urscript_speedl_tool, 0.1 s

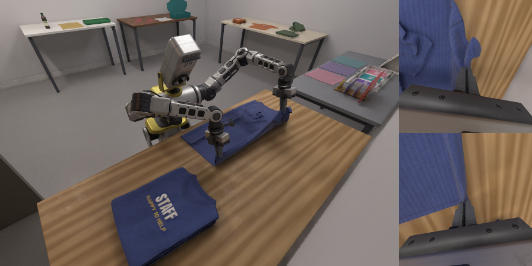R 110 662 613, 18 96 -22, 63 -29 -72, 4. L 482 579 895, 17 97 -19, 55 -25 -79, 3. Base. Camera 1540, 1 65 76, 100 -2 0

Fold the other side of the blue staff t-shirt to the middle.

speedl(in_tool([-0.002, -0.058, -0.019, -0.22, -0.04, -0.01]), a=5) # right
rq_move(253) # right
speedl(in_tool([-0.004, -0.127, -0.057, -0.25, 0.01, -0.26]), a=5) # left
rq_move(252) # left
set_base([0.000, 0.000, 0.00])
